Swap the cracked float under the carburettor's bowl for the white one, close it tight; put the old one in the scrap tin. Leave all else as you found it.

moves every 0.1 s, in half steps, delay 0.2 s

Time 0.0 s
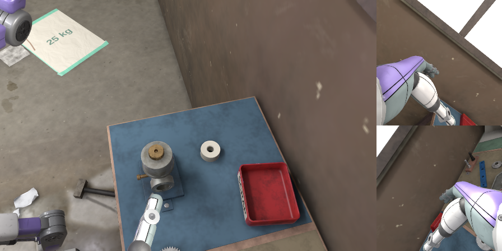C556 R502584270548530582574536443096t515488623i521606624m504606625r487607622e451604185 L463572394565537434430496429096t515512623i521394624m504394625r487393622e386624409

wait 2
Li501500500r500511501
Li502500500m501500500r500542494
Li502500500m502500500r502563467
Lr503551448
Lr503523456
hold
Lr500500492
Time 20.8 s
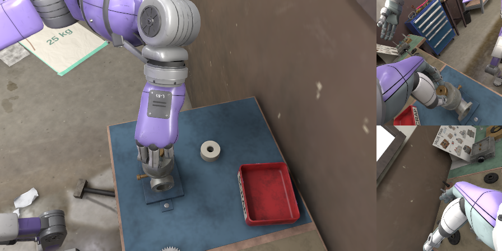C556 R505584234574529561550536422096t515488623i521606624m504606625r487607622e411578169 L486619317500600501503499600021t515472624i524437625m507436625r490460563e435587385

L498498500498394500500
L500498500498400500500r500499497e480440500
L500500500500402500500
L498500500500400498500
L498500500502392498500r500499499
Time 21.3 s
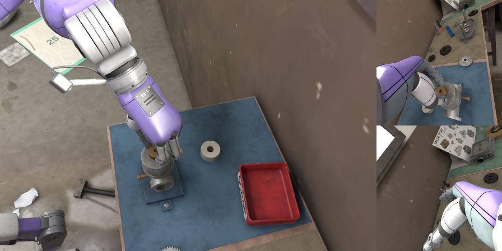C556 R505584234574529561550536422096t515488623i521606624m504606625r487607622e411579169 L486619317499600500415500552020t515472624i524437625m506437625r490459558e425573392

L498498500502386500500e540448424
L500498500502386500500
L500500500502384500500r500499499e546464402
L500498500502386500500
L498498498502384500500e540488400
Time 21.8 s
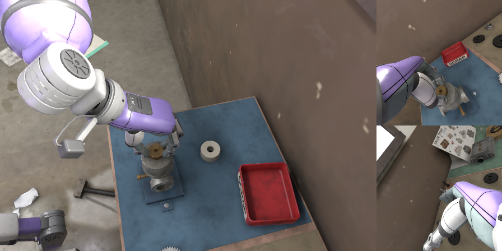C556 R505584234574529561550536422096t515488623i521606624m504606625r487607622e411579169 L486619317500600499410499457020t515472624i524437625m506437625r490458557e435562373

L498500498502384500500e534496406
L498498498504402500500t501494499i499504499m500503499e520488416
L498498498502444502500t500499500i500501500m500501500
Lt500501500i500499500m500499500
L500500500500498500500t500502500i500499500m500499500
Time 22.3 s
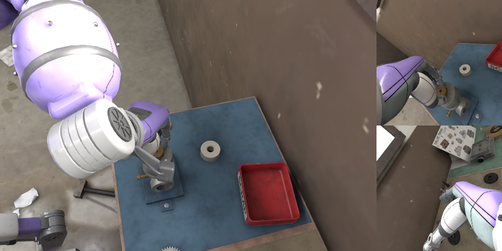C556 R505584234574529561550536422096t515488623i521606624m504606625r487607622e411579169 L486618317500600500482500402021t515472624i524436625m506436625r490457556e441559353

Lt500502500i500498500m500498500
Lt500503500i500498500m500498500
Lt500504500i500495500m500496500r500501503
Lt500503500m500496500r500502506
Lt500501500r500503507
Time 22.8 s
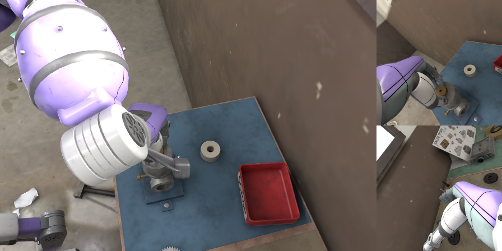C556 R505584234574529561550536422096t515488623i521606624m504606625r487607622e411579169 L486618317500600500485500401027t515475625i524433626m506433625r490457556e442559353

L500500500500508500500i499499500r500501506
L500500500500546500500r500500504e486488528
L500500500500588500500
L498498502500610500500r500500502
L498500502500614500500e462504594
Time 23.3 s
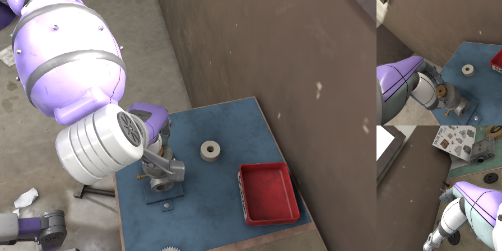C556 R505584234574529561550536422096t515488623i521606624m504606625r487607622e411579169 L486618316500600500464500407033t515477625i523430626m506430625r490460565e439558359

L500500500500614500500
L500500500500614500500e456528596
L500500500498614500500
L500500500498610502500
L500500502500606502500e468548562
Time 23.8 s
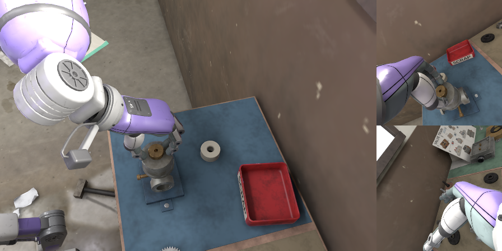C556 R505584234574529561550536422096t515488623i521606624m504606625r487607622e411579169 L486618317500600501403500474033t515477625i523430626m506430625r490460566e431561379

L502500502498600500500
L502500500498598500500
L502500500498596500500e518570508
L502500500498600502500e536586492
L500502502500606502500
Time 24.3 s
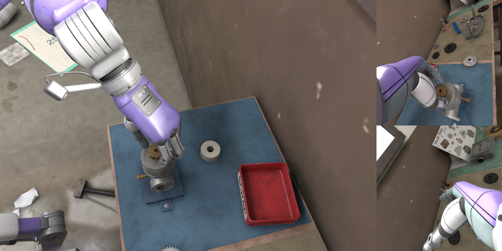C556 R505584234574529561550536422096t515488623i521606624m504606625r487607622e411579169 L486618317500600501430500571033t515477625i523430626m506430625r490460566e426578393

L500502500500612500500
L500500498500614500500
L500502498500616500500t500494500i500506500m501505500
L500500500500614500500e560492402
L500500498502594500500t500494500i500506500m500505500e540476416
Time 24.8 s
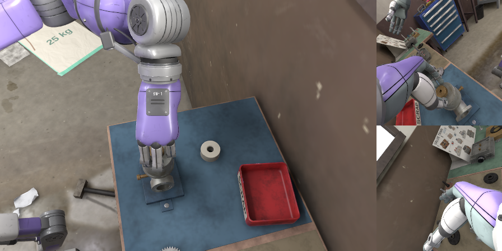C556 R505584234574529561550536422096t515488623i521606624m504606625r487607622e411579169 L486618317500600500511500599033t515477625i523430626m506430625r490460566e437590384

L500500498502552500500t499500500i500506500m500506500
Li500506500e508484480
L500502500504500500500t499500499i500501499m500506499
L502500502504474498500t500492498i500502499m500501499r500500499
L502500502502434498500t500487497i499504498m500502498r500500497
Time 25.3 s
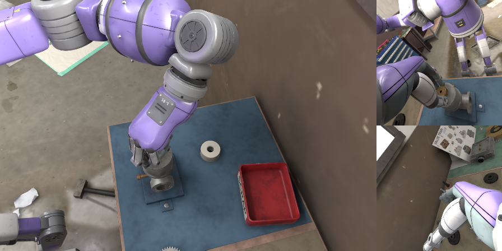C556 R505584234574529561550536422096t515488623i521606624m504606625r487607622e411579169 L486618316500600499569501573022t516475625i524438626m507437626r490460566e445587368

L502500502500400500500t500484496i499506498m499504497
L500500502500388500500t501486497m499506498r500500497
L500500500500386500500t501488497i499507498r500500497
L500500500498386500500m500507498e440470566
L500500500498390498500t502488497r500500497
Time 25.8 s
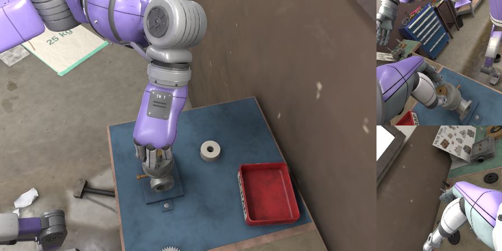C556 R505584234574529561550536422096t515488623i521606624m504606625r487607622e411579169 L486618317500600501502499600020t515472624i524437625m506436625r490460563e434587387

L500500500500394498500
L500500500500398500500r500499497
L500500500500402500500e488442492
L498500500500400498500
L498500500500394498500t503488497r500499498
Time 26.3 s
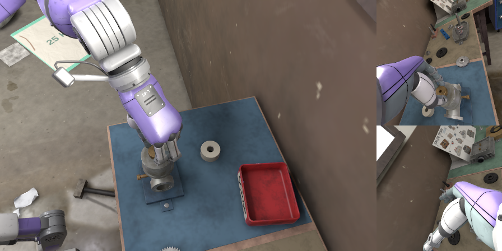C556 R505584234574529561550536422096t515488623i521606624m504606625r487607622e411579169 L486618317499600501425499566020t515472624i524438625m506436625r490459559e425577393

L500500500500390500500e534448434
L500500500502388500500
L498500500502386500500e546458404
L498500500502384500500
L498500500502386500500e538476398
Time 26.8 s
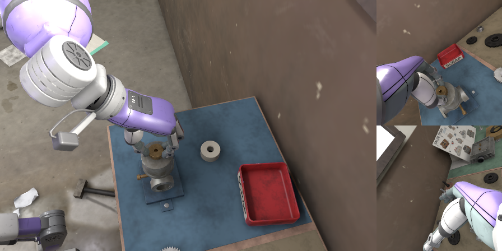C556 R505584234574529561550536422096t515488623i521606624m504606625r487607622e411579169 L486618317500600499406499466020t516472624i524437625m506436626r490458556e433562376

L498500500504386500500e532484400
L498498498504390502500t501490498m500506498r500499500
L500498498502422502500t500496499i499503499m500502499
L500500498502466500500t499500500i500499500m500499500r500501500
Lt500501500m500499500r500501500
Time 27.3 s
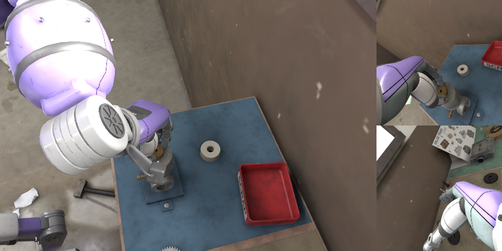C556 R505584234574529561550536422096t515488623i521606624m504606625r487607622e411579169 L486618317500600499472499404020t517472624i524437626m506437626r490458556e441559356

L498500498500504500500t501502500i500498500m500499500
L500500500500540500500t501503500i500498500m500498500e488488524
L500500500500584500500t500505500i500495500m500496500
L500500500500610500500t499503500i500494500m500494500r500501505
L500500500500612500500i499496500m500496500r500502506e462498590
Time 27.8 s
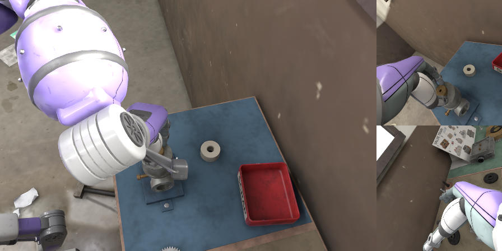C556 R505584234574529561550536422096t515488623i521606624m504606625r487607622e411579169 L486618316500600500468500405027t516475625i524434626m506433626r490458556e440559358

L500500500500614500500r500502506
L500498502500614500500m500501500r500500505
L500500502498614500500r500500504e454542598
L500500502498614500500i500501500
L500500500498610500500
